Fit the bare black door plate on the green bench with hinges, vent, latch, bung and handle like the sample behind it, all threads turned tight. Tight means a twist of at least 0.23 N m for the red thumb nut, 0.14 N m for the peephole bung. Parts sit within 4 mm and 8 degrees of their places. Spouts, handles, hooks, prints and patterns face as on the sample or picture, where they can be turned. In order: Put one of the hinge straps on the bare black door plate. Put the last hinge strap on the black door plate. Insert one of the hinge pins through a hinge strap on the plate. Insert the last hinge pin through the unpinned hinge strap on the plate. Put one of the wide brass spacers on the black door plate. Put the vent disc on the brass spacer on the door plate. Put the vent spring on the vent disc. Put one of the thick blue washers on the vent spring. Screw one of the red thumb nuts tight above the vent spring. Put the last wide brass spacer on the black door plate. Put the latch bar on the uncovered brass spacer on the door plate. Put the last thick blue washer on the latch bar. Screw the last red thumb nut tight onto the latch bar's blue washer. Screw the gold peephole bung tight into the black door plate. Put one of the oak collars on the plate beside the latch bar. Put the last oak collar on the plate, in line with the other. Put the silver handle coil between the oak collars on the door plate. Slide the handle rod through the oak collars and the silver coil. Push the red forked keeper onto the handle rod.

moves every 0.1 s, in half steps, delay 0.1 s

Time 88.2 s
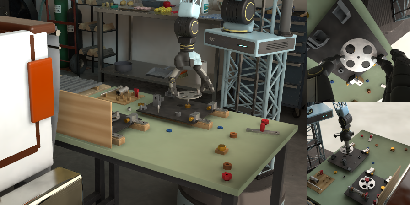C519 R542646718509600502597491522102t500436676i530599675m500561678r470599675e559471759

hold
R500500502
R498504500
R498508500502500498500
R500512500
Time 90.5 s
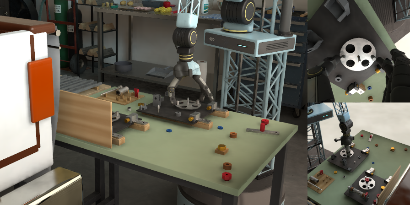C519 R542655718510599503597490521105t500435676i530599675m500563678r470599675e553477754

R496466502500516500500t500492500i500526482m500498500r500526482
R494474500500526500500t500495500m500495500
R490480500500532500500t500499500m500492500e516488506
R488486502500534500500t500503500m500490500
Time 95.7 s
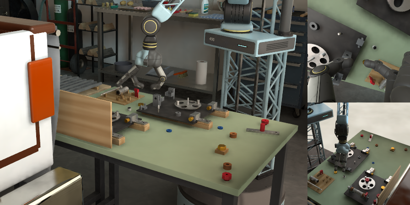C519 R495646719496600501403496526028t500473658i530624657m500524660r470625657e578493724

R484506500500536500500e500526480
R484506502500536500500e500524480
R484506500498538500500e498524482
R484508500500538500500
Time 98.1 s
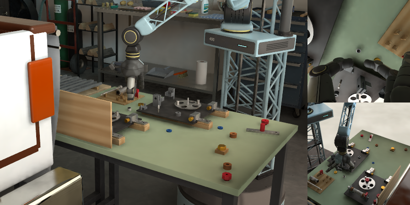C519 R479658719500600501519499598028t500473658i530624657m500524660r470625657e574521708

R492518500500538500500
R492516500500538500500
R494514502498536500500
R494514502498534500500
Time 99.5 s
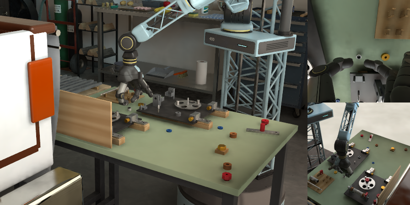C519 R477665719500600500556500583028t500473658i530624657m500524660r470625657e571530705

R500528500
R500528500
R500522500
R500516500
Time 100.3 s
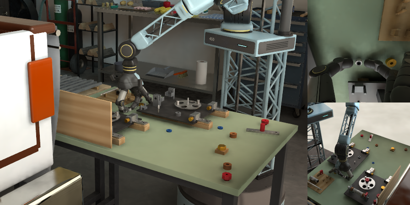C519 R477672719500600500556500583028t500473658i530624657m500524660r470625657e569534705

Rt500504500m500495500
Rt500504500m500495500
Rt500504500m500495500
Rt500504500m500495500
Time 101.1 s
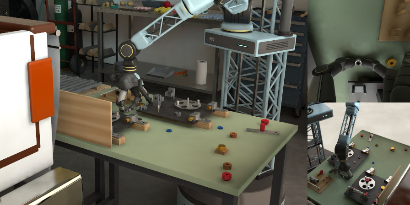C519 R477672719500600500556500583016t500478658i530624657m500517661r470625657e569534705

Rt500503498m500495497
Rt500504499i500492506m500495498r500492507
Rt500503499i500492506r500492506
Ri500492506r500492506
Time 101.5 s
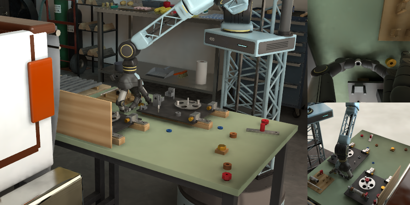C519 R477672719501600500556499583014t500478657i530618662m500516659r470619662e569534705

Ri500492506r500492506
R498502498498500502500
Ri500492506r500492506
hold
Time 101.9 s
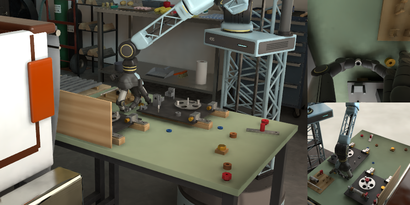C519 R477672720501600501556499583014t500479657i530616665m500516659r470616665e569534705

R498500496
R498496496
R498486496e508492500
R500472498
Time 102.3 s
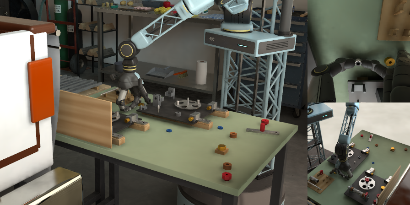C519 R477670719501600501556499583014t500479657i530611668m500516659r470611668e570533705

R508454500498496502500
R520434502498492500500
R534426501500488500500e546442509
R550424499500484500500e562440507
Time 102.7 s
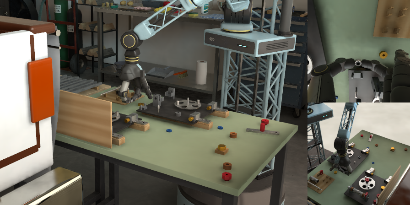C519 R481657719500600500552500586014t500479657i530609670m500516659r470609670e577523707

R568432498502482500500
R580442500502480498500
R588456500502480498500
R594468500502482498500e580448518
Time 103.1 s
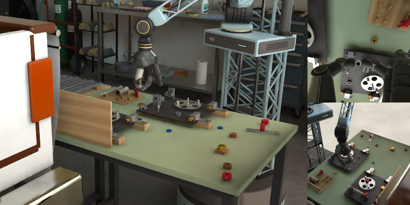C519 R498644719500600500538500592014t500479657i530609670m500516659r470609670e593508710

R598478498500482500500e582456518
R600488498500480500500
R600500500502480498500
R600510500502482498500
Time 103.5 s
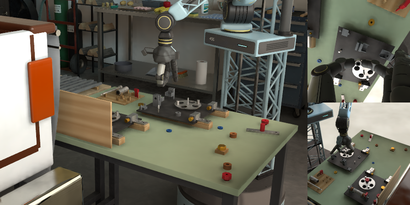C519 R519641719499600500525500597014t500479657i530609670m500516659r470609670e610499715

R594522498502482498500e562486513
R586532498502482498500e552498505
R570538500502484498500e534502501
R550536499500488498500e518506498
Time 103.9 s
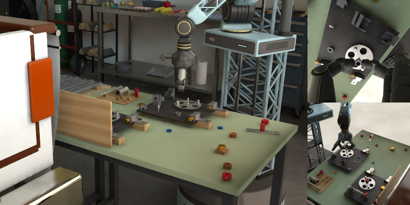C519 R538648719500600501512499599014t500479657i530609670m500516659r470609670e621497717

R528528501500492500500e508508496
R514514500500496500500e504504496
hold
R500500500
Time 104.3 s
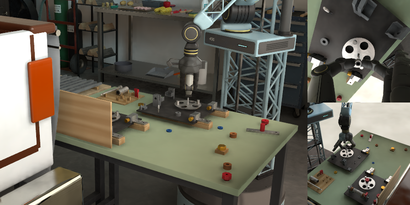C519 R542652719500600501508499600014t500479657i530609670m500516659r470609670e622498716

hold
hold
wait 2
R500504500
R498508502
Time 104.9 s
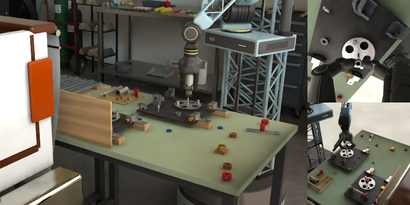C519 R542652719500600501508499600014t500479657i530609670m500516659r470609670e622498716

R498512502500500502500
R498514500
R500520500
R500524502
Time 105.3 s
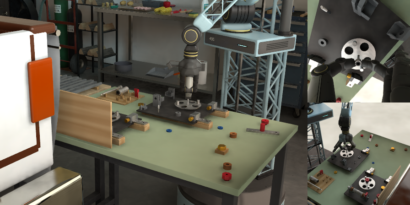C519 R542655719499600501508499600014t500479657i530609670m500516659r470609670e621500714

R500528502
R500528500
R500524500e490520488
R500518500498500498500e492516490
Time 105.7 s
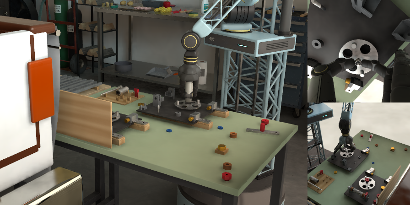C519 R542661719499600501508499600014t500479657i530609670m500516659r470609670e618504712

R500510500e494508496
Re498502500
hold
hold
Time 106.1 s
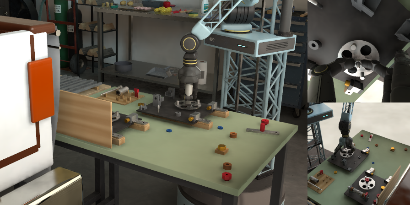C519 R542663719500600500508500600014t500479657i530609670m500516659r470609670e618505711

Ri500499501
Rt500501500i500499500m500498500
Rt500499500i500500499m500501500
Ri500501499
Rt500499500m500501500
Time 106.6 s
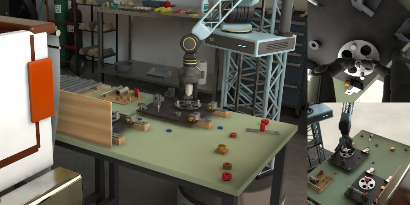C519 R542663719500600500508500600016t500478657i530604673m500517660r470609670e618505711

Rt500499500m500501500
Rt500496500m500503500
Rt500494500i500510493m500507499r500505496
Rt500496500m500507500r500510492
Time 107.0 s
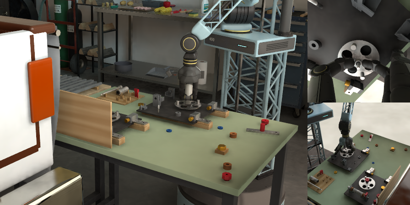C519 R542663719500600500508500600022t500475657i530604672m500520660r470609670e618505711

Rt500499500i500515489m500504500r500510492
R500498500
R500488500r500506495
R500476500500498500500r500506495
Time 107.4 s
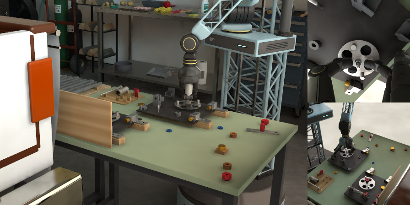C519 R542662719500600500508500600028t500473657i530614666m500524659r470613667e618504712

R502468498500494500500i500505496r500513489
R504466494500486500500t500498501i500505496m500502501
R508472486500478500500i500505496r500510491
R510478482500472500500i500505496
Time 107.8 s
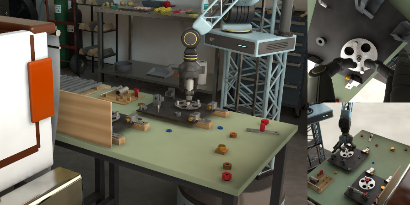C519 R543655717500600500498500600029t500473658i530620662m500525660r470623659e620499716

R513482478500466500500t500499500i500505495m500501500e520486510
R515486476500464500500r500504496
R517490476500464500500i500504496
R517494474500464500500i500503497
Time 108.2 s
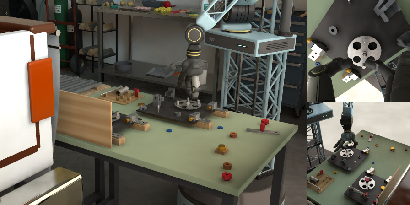C519 R546652713500600500475500597031t500472658i530620661m500526660r470621660e623496718

R517494474500464500500i500503497
R519494472500466500500
R517496472500466500500i500503497e512494506
R515496474500464500500i500503497e510496504
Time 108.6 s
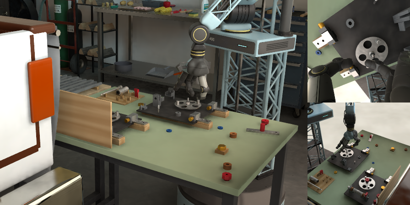C519 R550651707499600500450499587031t500472658i530619662m500526660r470621660e626494720

R517498474500464500500i500506495e506494504
R517498474500464500500e504494504
R517500474500464500500i500508493e504496504
R517500472498466500500i500503497e502496504
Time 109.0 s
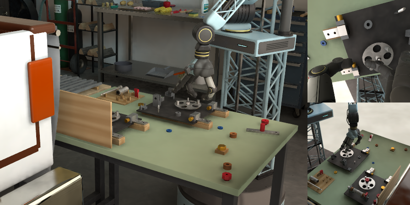C519 R553650701499600501428499569031t500472658i530623659m500526660r470621660e627493721

R517500472498466500500
R517500474500464500500
R517502474500464500500
R517502472500464500500
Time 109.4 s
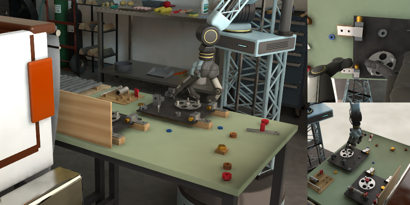C519 R557651695499600500412499547031t500472658i530624657m500526660r470621660e627492722

R517502472500466498500
R517504474500466498500
R517504474500464500500e502504500
R515504474500464500500e504504498
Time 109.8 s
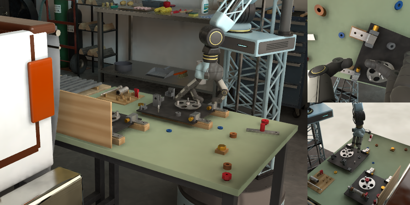C519 R561651689500600500402500522031t500472658i530624657m500526660r470621660e627492722

R517506474500466500500e498504498
R515508474498464500500e494502498
R515508474498464500500e494502496
R517510474500466500500
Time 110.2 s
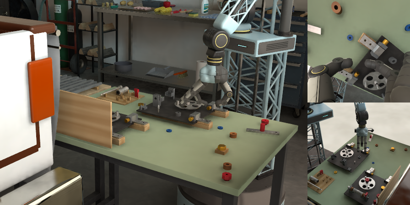C519 R564653683499600500400499494031t500472658i530624657m500526660r470621660e627493721

R517512474500466500500
R515512476500464500500
R515512476500464500500
R515514476500464500500
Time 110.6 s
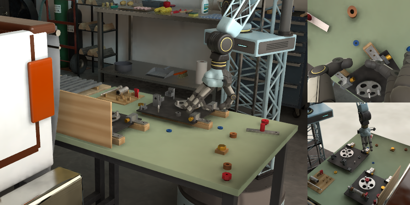C519 R568656678499600500406499467031t500472658i530624657m500526660r470621660e625494719

R513518478500464500500
R510520480498466498500e488512490
R510522484500466498500e488514490
R510522486500468500500
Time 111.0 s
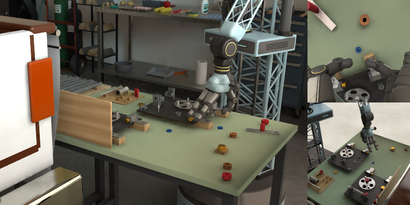C519 R571660673500600500418500443031t500472658i530624657m500526660r470621660e623497717

R506518488498474500500
R504514494500480500500
R500508498500490500500
hold
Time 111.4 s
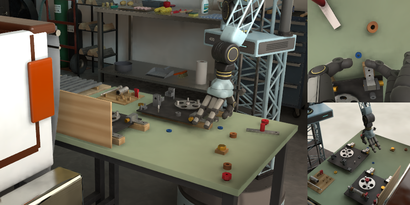C519 R572664671500600500430500429031t500472658i530624657m500526660r470621660e620498716

R500500500
R500500500500500500500
hold
hold
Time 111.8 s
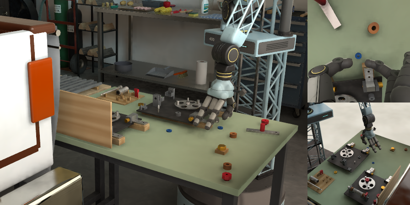C519 R572664671500600500430500429031t500472658i530624657m500526660r470621660e620498716

hold
R500506500
R500516500
R500524500
R500528500
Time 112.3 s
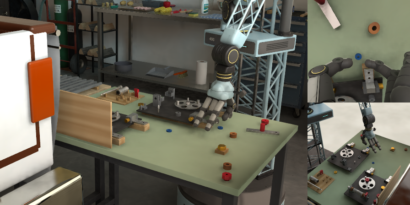C519 R572666671500600500430500429031t500472658i530624657m500526660r470621660e619500714

R500526500
R500522500
R500516500
R500510500
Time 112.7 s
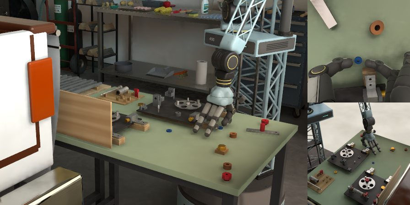C519 R572672671500600500430500429031t500472658i530624657m500526660r470621660e618504712

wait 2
Rt500501501m500499501r500503497
Rt500505500m500496500
hold
Rm500495500
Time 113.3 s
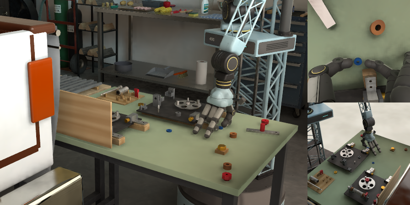C519 R572672671500600500430500429027t500474658i530624657m500524660r470621660e617504712

Rt500503500m500496500
Rm500496501
Rt500503501m500496501
Rm500496501
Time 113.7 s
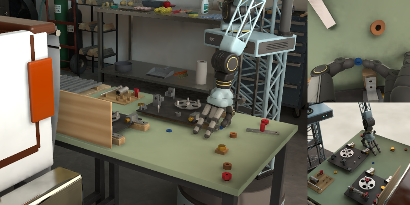C519 R572672671500600500430500429019t500477657i530624657m500519660r470621660e617504712

Rt500504500m500495500
Rt500500499i500499501m500498499r500503497
Rt500501499i500493506m500497498r500499500
Rr500497502
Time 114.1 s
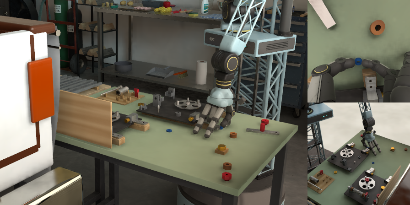C519 R572672671500600500430500429016t500478658i530624657m500518660r470620661e617504712

Rt500503499i500492506m500496498r500496503
Ri500492506m500496499r500496503
hold
Ri500492506r500497503
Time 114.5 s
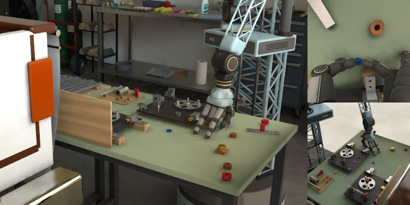C519 R572672670499600499430499429016t500478658i530618663m500517660r470617663e618504712

R504500504
R504494504
R502482504i500492505m500496498
R500470506502498498500e510482512
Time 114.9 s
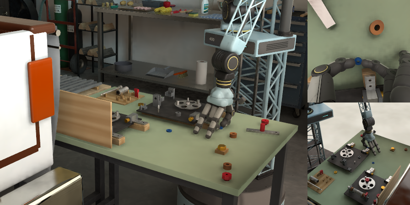C519 R572671671499600500430499429015t500479658i530614666m500517660r470615665e618502713

R492452514500496498500i500494504m500496498r500498501e507468522
R485440524500492500500e499454532
R475440539500490500500i500497502m500497499r500498501e487446538
R465444553502488500500t500503499r500496503
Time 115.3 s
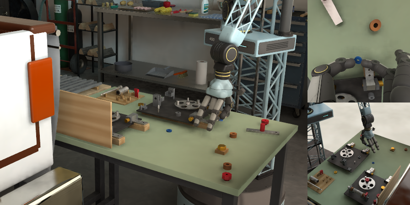C519 R569659676500600499434499425014t500479658i530606671m500516659r470613667e617493720

R458454565502486500500r500495503
R454464573500484500500
R450476577500484500500
R448482577502486500500m500496499r500497501e449470531
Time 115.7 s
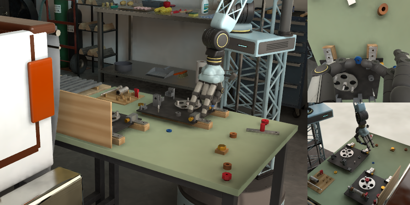C519 R561651689499600499442499419014t500479658i530605671m500516660r470608670e607482729

R450490579502486498500e449476529
R452496579502484500500e443480529
R450502577502486500500e439482527
R452508573502488500500e437488523
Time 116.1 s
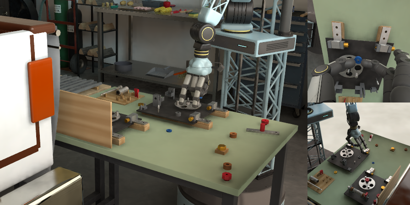C519 R549649706500600500452499412014t500479658i530605671m500516660r470605671e594477735

R465510557502490500500e446494517
R475510541500492500500e460498511
R485508524
R494504510502498500500
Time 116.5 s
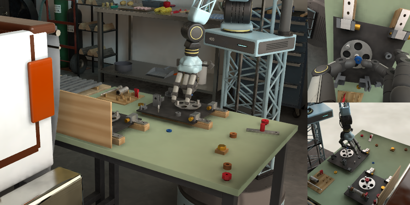C519 R542651717500600500458500409014t500479658i530605671m500516660r470605671e584476739

hold
hold
hold
hold
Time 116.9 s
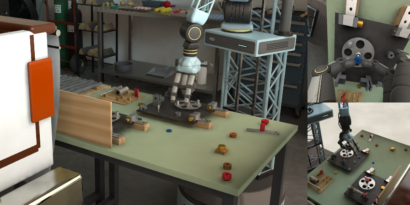C519 R542651718500600501458500409014t500479658i530605671m500516660r470605671e585476738

hold
R500502502
R498506502498500500500
R498510502
R496510504
